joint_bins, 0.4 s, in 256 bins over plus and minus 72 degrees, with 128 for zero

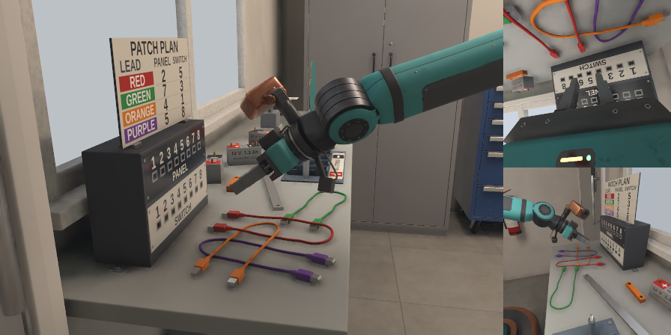R joints -4 -17 126 -35 24 43, 634 -8 102, 78 -17 -61, 22 98 0, 32. Camera 526 750 349, 11 -95 -27, -99 -11 -2

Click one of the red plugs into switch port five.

129 131 131 121 123 135 73
